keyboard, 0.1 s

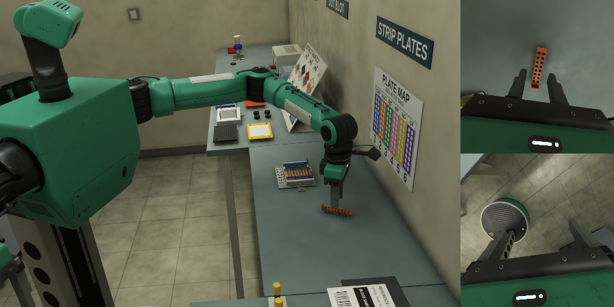R -372 445 396, 0 100 0, -42 0 -91, 110. L 236 644 958, 0 100 0, -43 0 -90, 38. Base. Camera 694, -4 45 89, 100 9 0

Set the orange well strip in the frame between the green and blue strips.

L> f6 s1
